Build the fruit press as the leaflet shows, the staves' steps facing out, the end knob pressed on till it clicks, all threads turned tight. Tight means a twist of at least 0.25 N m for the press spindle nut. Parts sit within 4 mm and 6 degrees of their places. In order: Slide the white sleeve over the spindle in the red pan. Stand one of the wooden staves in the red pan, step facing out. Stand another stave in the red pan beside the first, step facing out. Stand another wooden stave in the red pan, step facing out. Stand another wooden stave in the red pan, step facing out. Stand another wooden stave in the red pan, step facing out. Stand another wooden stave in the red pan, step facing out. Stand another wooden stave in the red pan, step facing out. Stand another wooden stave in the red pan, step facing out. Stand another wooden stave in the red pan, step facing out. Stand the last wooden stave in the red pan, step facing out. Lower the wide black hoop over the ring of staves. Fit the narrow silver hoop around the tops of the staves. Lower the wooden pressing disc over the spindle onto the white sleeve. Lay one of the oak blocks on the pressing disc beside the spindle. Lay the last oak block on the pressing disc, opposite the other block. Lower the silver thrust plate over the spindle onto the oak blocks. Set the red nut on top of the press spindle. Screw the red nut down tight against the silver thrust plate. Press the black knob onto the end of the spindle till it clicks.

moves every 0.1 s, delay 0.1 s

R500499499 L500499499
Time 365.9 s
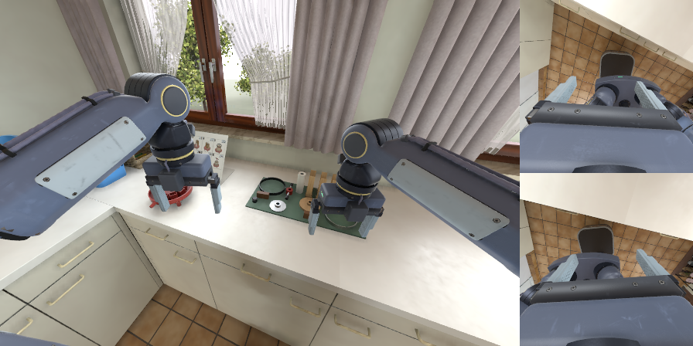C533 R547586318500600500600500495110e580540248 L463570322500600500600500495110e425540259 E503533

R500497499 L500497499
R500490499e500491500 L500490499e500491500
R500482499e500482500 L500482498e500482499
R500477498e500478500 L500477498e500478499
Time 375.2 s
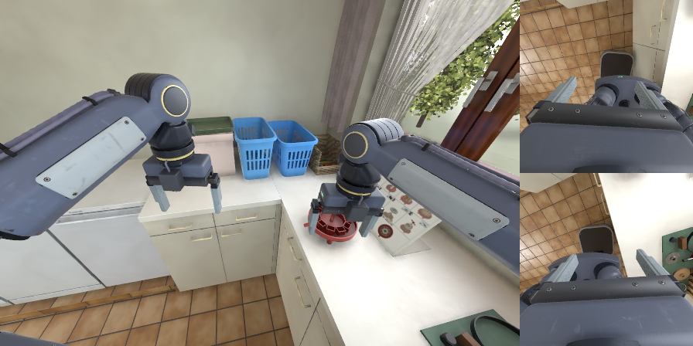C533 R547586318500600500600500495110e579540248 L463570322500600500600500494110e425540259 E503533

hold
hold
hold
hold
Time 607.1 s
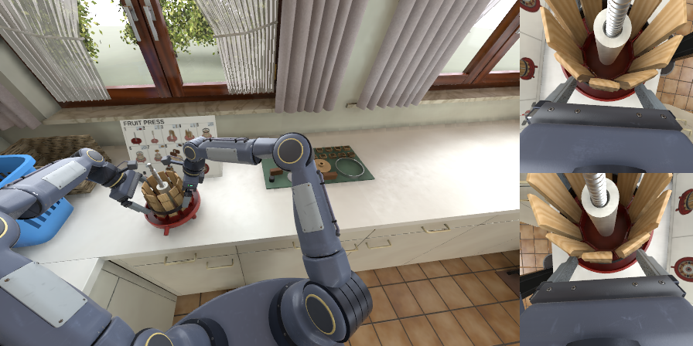C546 R428640357459591491480501598110e524570335 L395640351541591509520500402110e392562274 E483546

R514494502 L489485497
R507496501 L496477498
R503495499 L500461499
R501493499 L501447499
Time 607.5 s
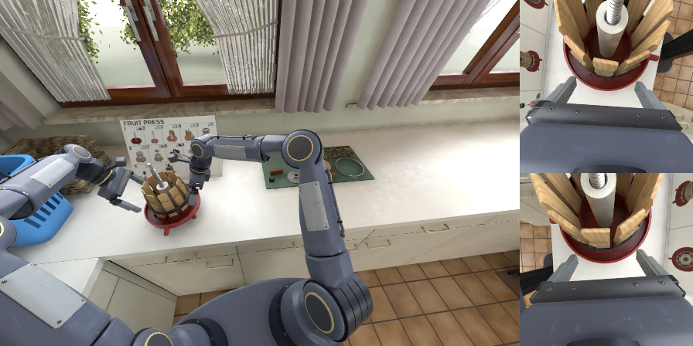C546 R433638358458591491481500598110e529568334 L390634349542591509520500402110e392561273 E483546

R500492499 L502442499
R500493499 L502446500
R500495499 L503460500
R501496499 L503474499
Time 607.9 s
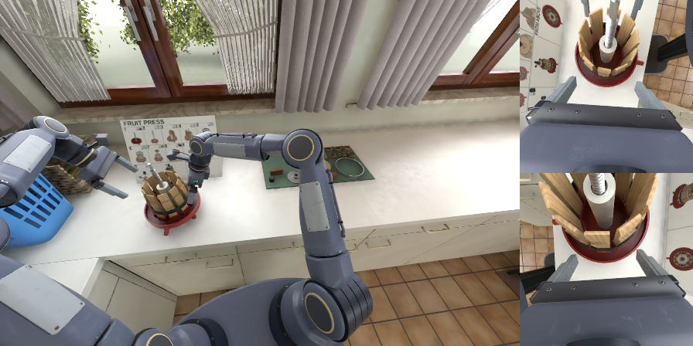C546 R432635358459591491481500598110e528567334 L390611350541591509520501402110e396557272 E483546

L502488499
hold
hold
hold
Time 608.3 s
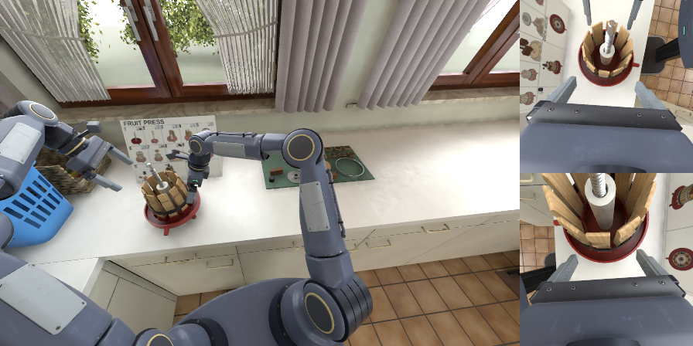C546 R432635358458591491481500598110e528567334 L390605349542591509520500402110e397557272 E483546

hold
R502499500 L503499500
R503500500
L503499500
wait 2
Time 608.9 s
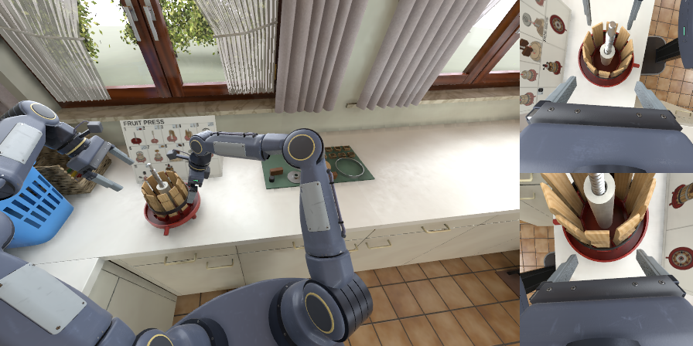C546 R433635358458591491481500598110e529567334 L390605350542591509520500402110e397557272 E483546

hold
B500498499
B499488496
B497473491
B495459487
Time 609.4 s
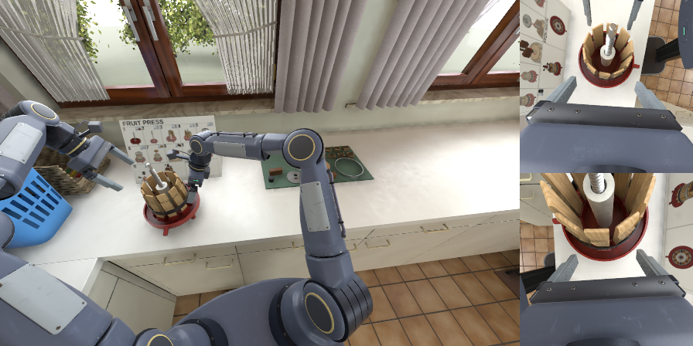C546 R433635358459591492481500598110e530567334 L391605350542590509520500402110e398557273 E483546

B494449483
B494443482
B494443482
B494448483
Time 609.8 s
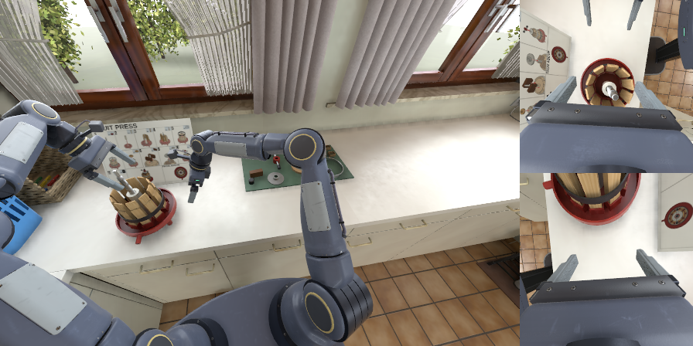C546 R433635358458591492481500598110e529566334 L391604350542591509520500402110e397556272 E483546

B495458486
B497471490
B499486495
B500490496
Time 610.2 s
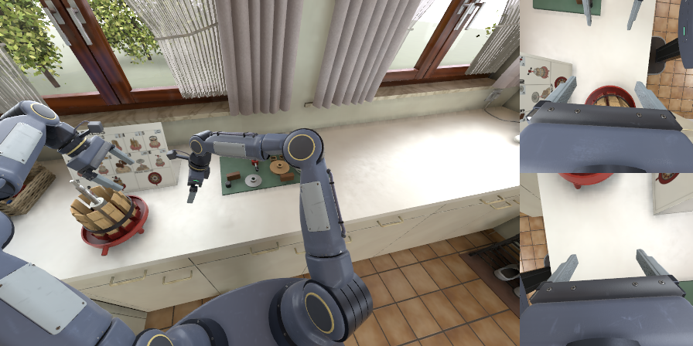C546 R432635358458590491481500598110e527567334 L390604350541591509520500402110e395557272 E483546

B500480494
B499465489
B499452485
B499443482
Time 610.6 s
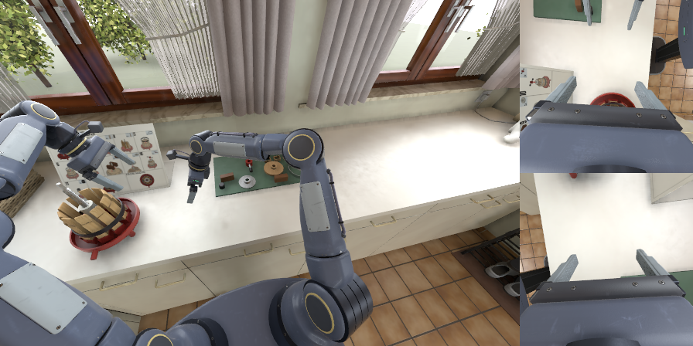C546 R434635358459591492481500598110e531567334 L391605350542590509520500402110e399557273 E483546

B499442482
B499446483
R497499497 B499453485
B499464489
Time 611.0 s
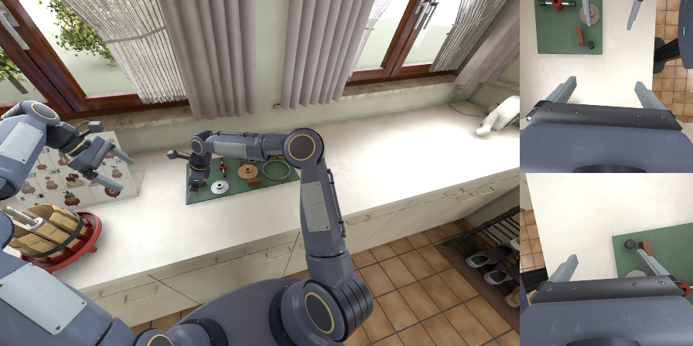C546 R433635358458590491481500598110e528567333 L390604350541591509520500402110e396557272 E483546

B500478493
hold
hold
hold
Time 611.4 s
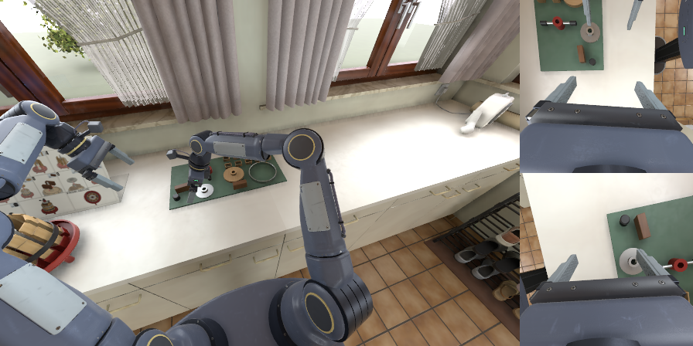C546 R432635358458590491481500598110e527567333 L390604350541591509520500402110e396557272 E483546

hold
hold
hold
hold
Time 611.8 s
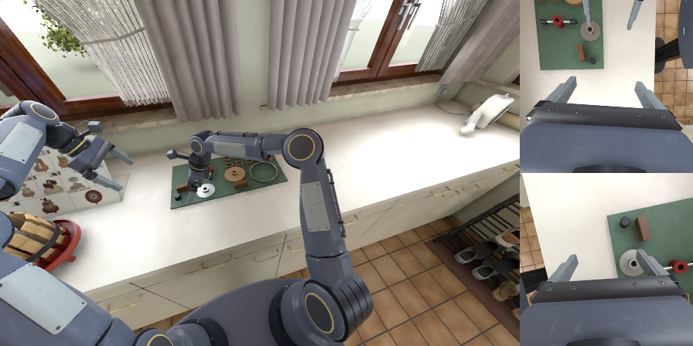C546 R433635358458591491481500598110e529567334 L391605350542591509520500402110e397557272 E483546

hold
E507500
E529500
E560500
E586500
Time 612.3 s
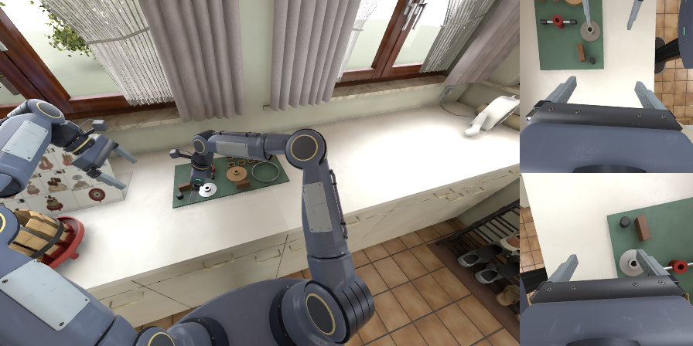C546 R437635360458591493484500599110e532567333 L395605353542591507516500401110e398557276 E485546

E594500
E582500
E553500
hold
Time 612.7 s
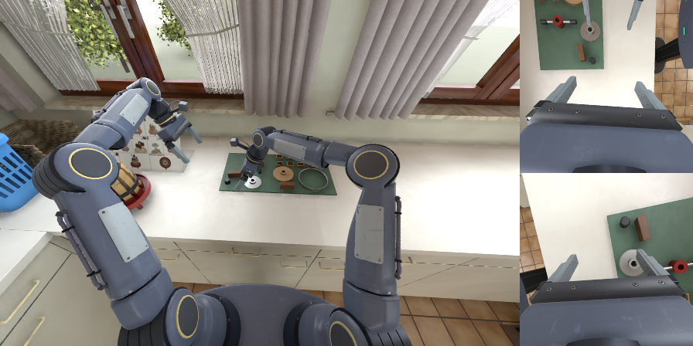C546 R487635374458591508520500598110e566567315 L445605383542591492480500402110e421557309 E506546

hold
hold
hold
hold
hold
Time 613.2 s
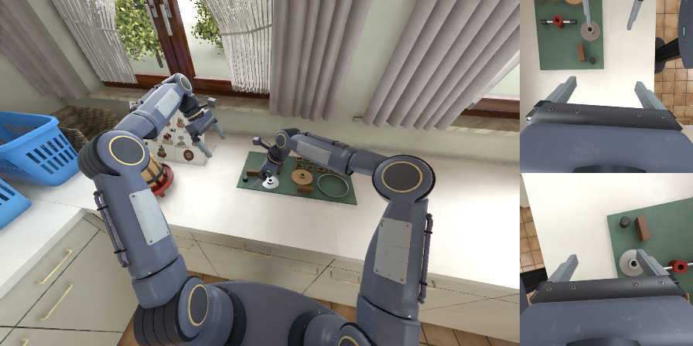C546 R501635375459591512529500596110e574567308 L459605388541591488471500404110e429557316 E511546

R507500499 L509502498
R516500500 L519505498
R530501502 L535510498500499500500
R542503502500499500500 L548515498500498500500
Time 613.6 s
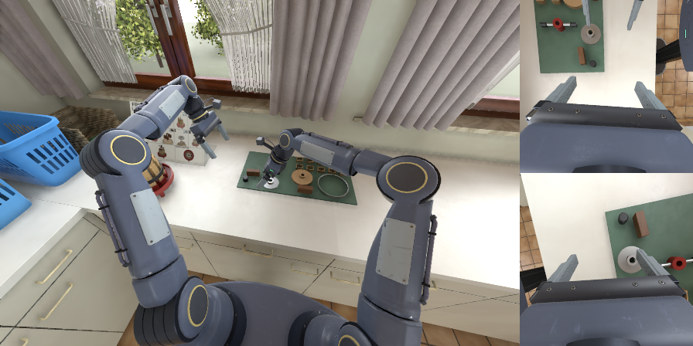C546 R505635375459591512529500596110e576566308 L465606388541590488472500404110e430556316 E511546

R553504503500498500500 L559519497500497500500
R558504503500497500500 L562521496500496500500
R559505503500496500500 L563521495501495500500
R561505503500495500500 L564522495501495500500
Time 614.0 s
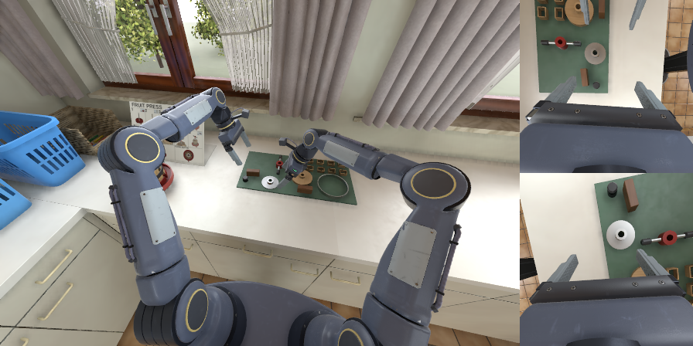C546 R527637377459591511526500597110e587568304 L489615387541590490476500403110e436556319 E511546

R560505504500495500500 L563522496500495500500
R561505504500495500500 L563522497500495500500
R560506504500495500500 L564522498501496500500
R560506504500496499500 L564521498501497500500
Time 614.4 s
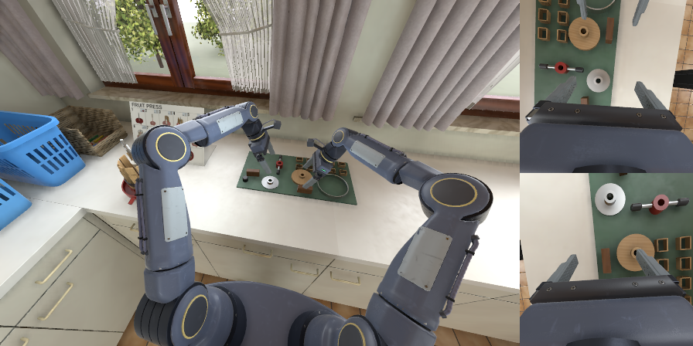C546 R553639379458590508518500598110e598572300 L516625385542591493483500401110e448558324 E511546

R560506504500497499500e516520500 L564522499500497500500
R558505504500497500500 L561521501500497500500
R560506505500498500500 L563522500
R557506505500498499500 L562521501501498499500
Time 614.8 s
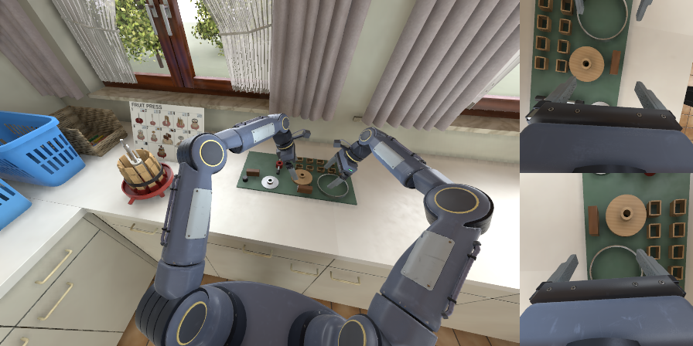C546 R579642381457590505513500599110e605580299 L543634386541591494487499401110e466566330 E511546

R553507504500498499500 L560521501
R544507503500498500500 L554520501501498500500
R530506502 L540517501
R515506500 L523513500
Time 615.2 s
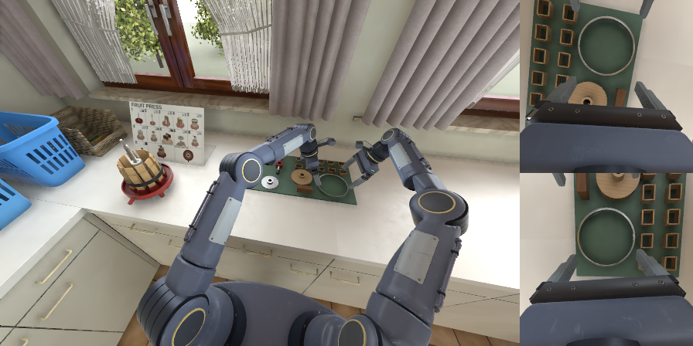C546 R600645383457590504510500599110e605590304 L568644386541591495490500401110e488581332 E511546

R504507499 L509510500
R500508499500500499500 L502510499500500499500
R499505499 L499506499
hold
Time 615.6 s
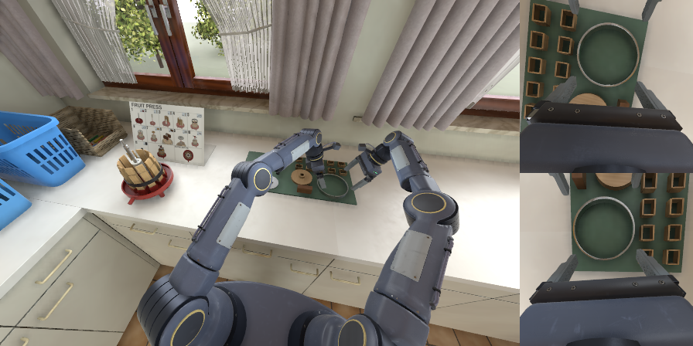C546 R603648384458590504510500599110e605594306 L573649387542591496490500401110e495589331 E511546

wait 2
L498499499
hold
R497499499 L497499499
R496499499 L496499499
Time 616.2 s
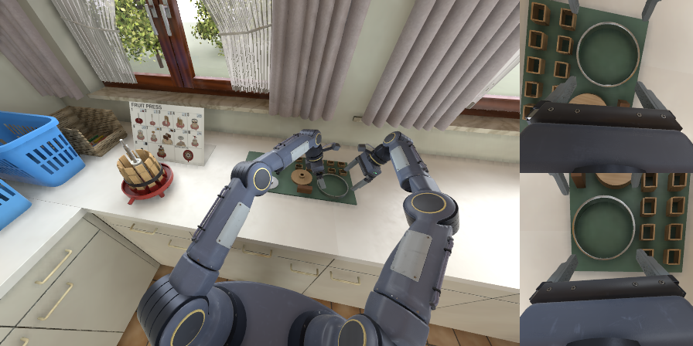C546 R603649384458591504510500599110e605594305 L573649387542591496490500401110e494589332 E511546

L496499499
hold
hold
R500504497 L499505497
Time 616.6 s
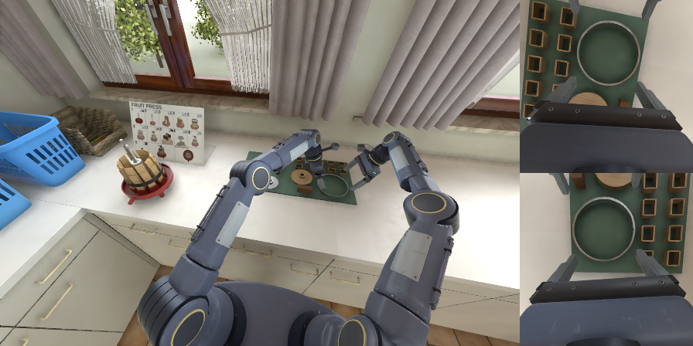C546 R602649384458591504510500599110e605593305 L572649387542591496490500401110e494588332 E511546

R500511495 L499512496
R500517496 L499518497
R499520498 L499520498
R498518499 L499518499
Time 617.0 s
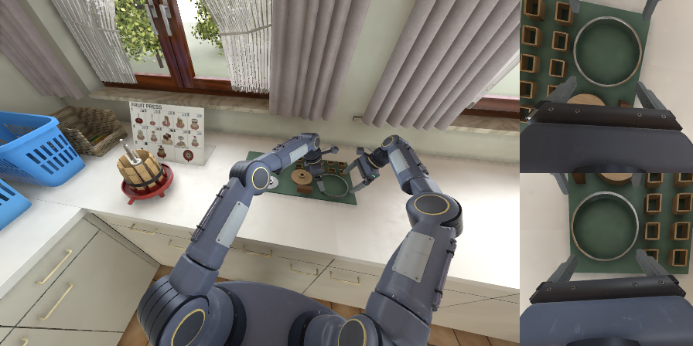C546 R603653383458591504510500599110e607594304 L572653386542591496490500401110e493589332 E511546

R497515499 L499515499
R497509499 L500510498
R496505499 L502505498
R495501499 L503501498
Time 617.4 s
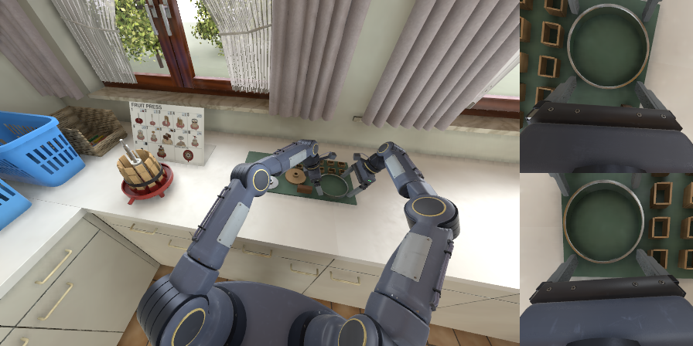C546 R602660383458591504510500599110e608597305 L573660386542591496490500401110e494592333 E511546

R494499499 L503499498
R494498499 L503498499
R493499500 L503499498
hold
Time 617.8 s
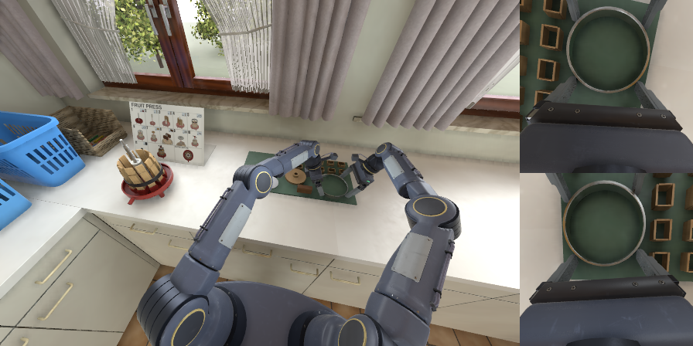C546 R601661383458591504510500599110e608597304 L574661386542591496490500401110e495594333 E511546

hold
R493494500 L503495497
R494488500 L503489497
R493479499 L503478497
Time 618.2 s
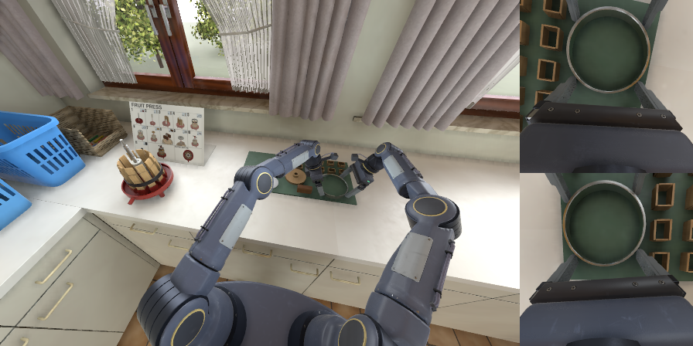C546 R601660383459591504510500599110e607596304 L574660386541591496490500401110e496594332 E511546

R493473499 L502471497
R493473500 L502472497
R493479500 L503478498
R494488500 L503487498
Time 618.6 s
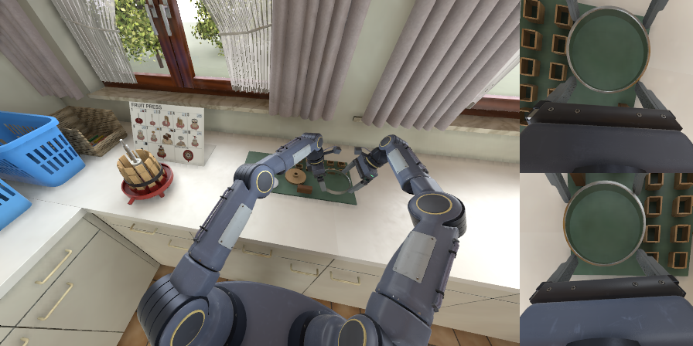C546 R601651383459591504510500599110e606592304 L574651386541591496490500401110e496591331 E511546

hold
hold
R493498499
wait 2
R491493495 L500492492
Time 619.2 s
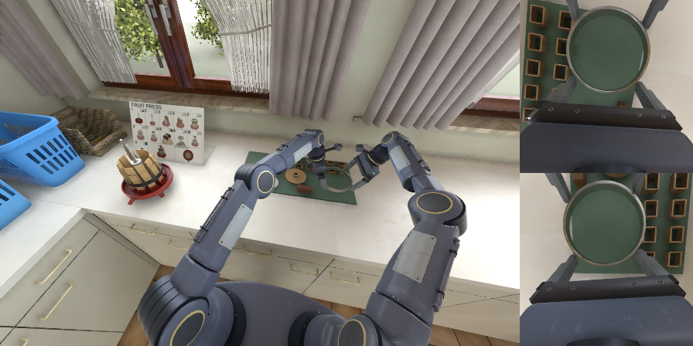C546 R601648383459591504511500599110e606591304 L574649386541591496490500401110e497591331 E511546

R489485489 L498485486
R487473481501499501500e511479480 L496473478
R486464475 L495463473
R486456473 L495454471
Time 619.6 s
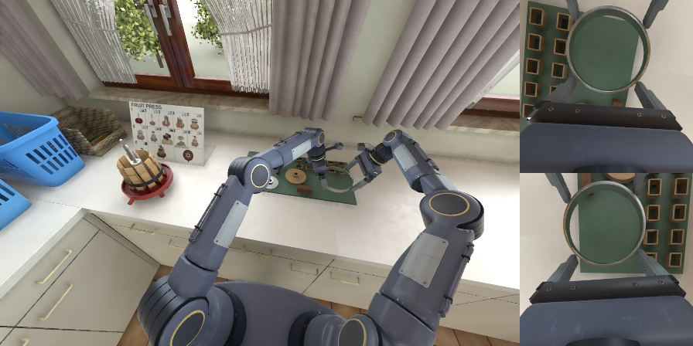C546 R600643379459591504510500599110e609585298 L573644382541591496490500401110e492582329 E511546

R488453475 L497452473
R490451477 L499451475
R491450477 L499450475
R491450478 L500449476
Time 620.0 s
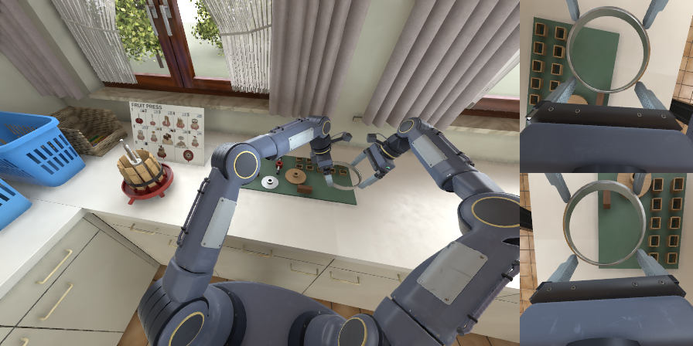C546 R597625368460591505511500599110e610572288 L570625371541591496490500401110e486566323 E511546

R491449478 L500449477
R492450479 L501449477
R492450480 L501449478
R491451480 L500451478
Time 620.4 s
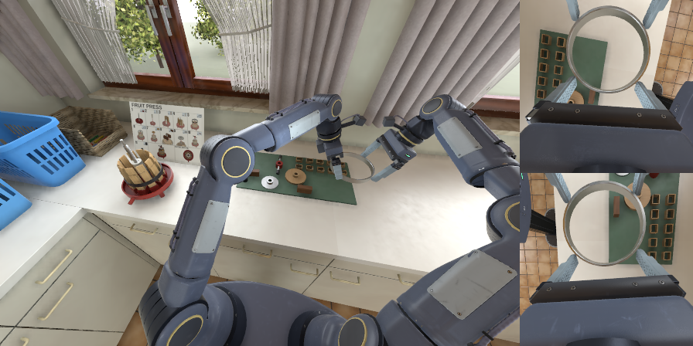C546 R596604360460591504511500599110e608562280 L569605363541591496490500401110e483557317 E511546

R491453481 L500454479
R491464484 L501463483
R492477490 L501477488
R493488495 L502488494
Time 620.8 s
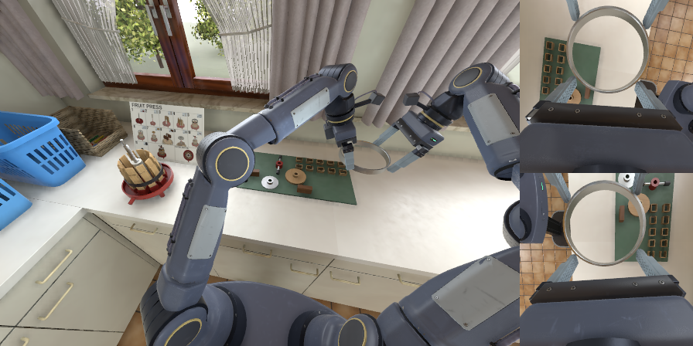C546 R595587352460591505511500599110e604556276 L568587355541591496490500401110e484553312 E511546

hold
hold
hold
B500503504
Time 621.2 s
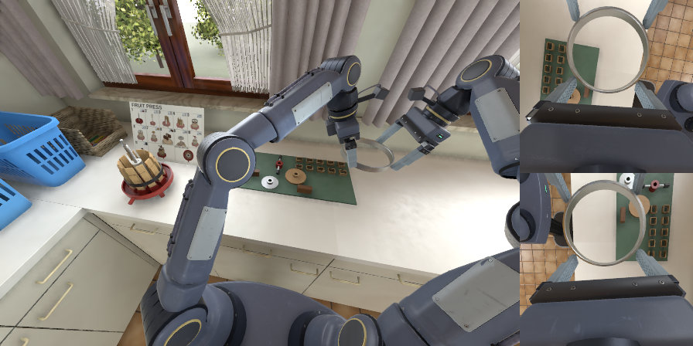C546 R595584351460591504511500599110e604556276 L568584354541591496490500401110e484553311 E511546

B499511515
B498522530
B497533545
B496543557
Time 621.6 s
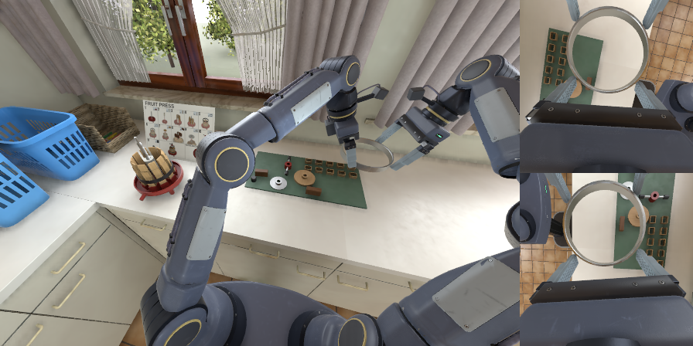C546 R594584351459591504511500599110e605556274 L567584354541591496490500401110e485553311 E511546

B495550566
B495552570
B494551570
B494550568
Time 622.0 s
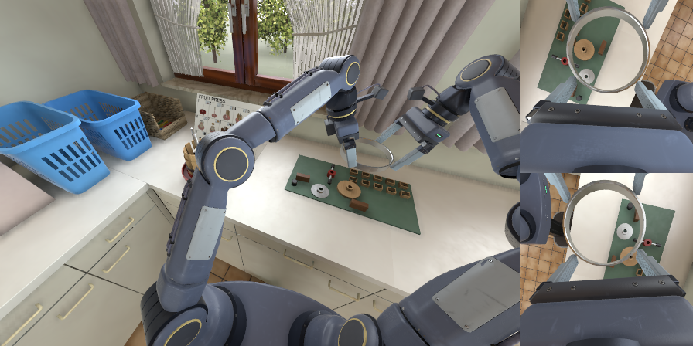C546 R595584351459591504511500599110e608555272 L568584354541591496490500401110e489552311 E511546

B496543559
B497534547
B498524533
L507499496 B499512517
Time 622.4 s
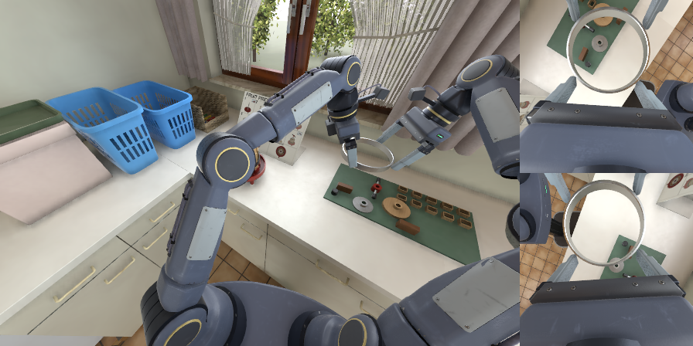C546 R595584351460591504511500599110e607556273 L568584354541591496490500401110e487553310 E511546

B502506510
B509509517
B517517532
B523525547
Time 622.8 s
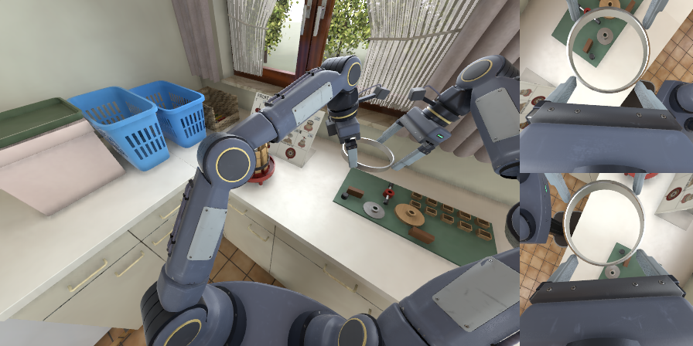C546 R595584352459591505511500599110e604556275 L568584355541591496490500401110e485553311 E511546

B528531559
B531536567
B532537569
B532537570
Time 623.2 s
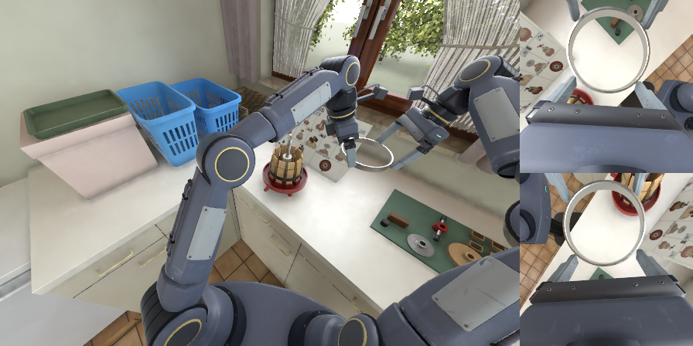C546 R595584351459591504511500599110e606556271 L568584354541591496490500401110e487553309 E511546

B531535566
B528532560
B522524546
B515517533
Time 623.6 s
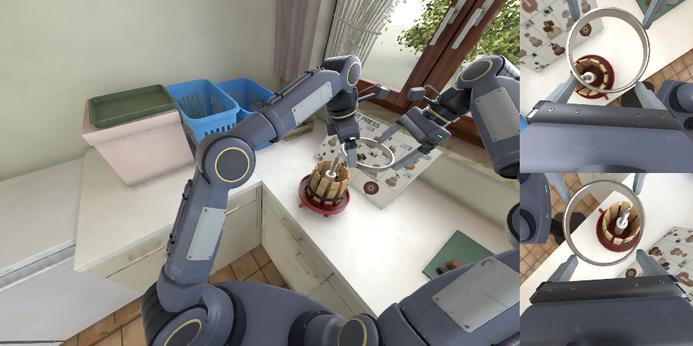C546 R595584351460591504511500599110e606556271 L568584354541591495490500401110e487553308 E511546

B508508516
R496498497
hold
hold
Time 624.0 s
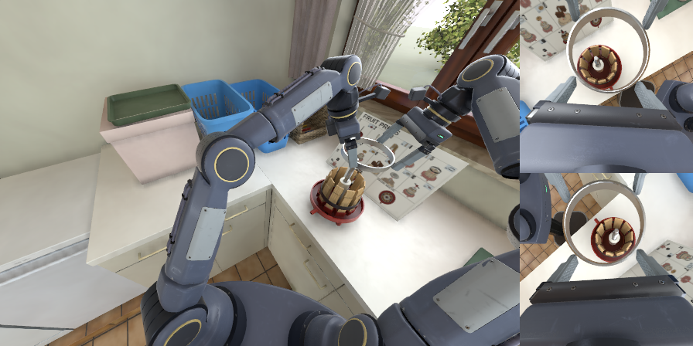C546 R595584351460591504511500599110e604555275 L568584354541591496490500401110e484552310 E511546

hold
hold
hold
hold
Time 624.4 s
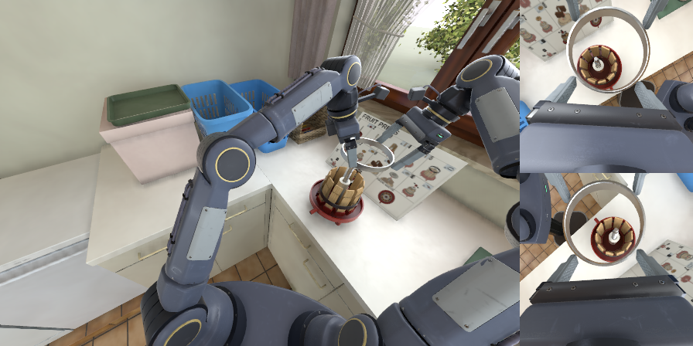C546 R595584351460591504511500599110e604556276 L568584354541591496490500401110e484553311 E511546

E496500
E480500
E452500
E418500
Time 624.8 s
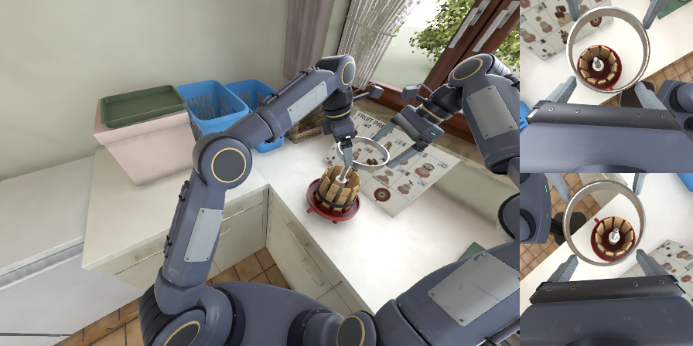C546 R590584355459591503507500600110e602556280 L563584357541591497494500400110e481553310 E509546

E387500
E363500
E350500
E349500
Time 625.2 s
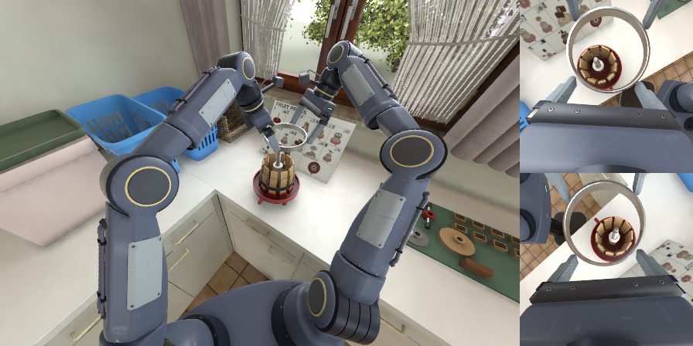C546 R523584382463591484460500592110e568556321 L499584371538591516540500408110e447553292 E481546

E360500
L503498500501500499500 E382500
E413500
hold
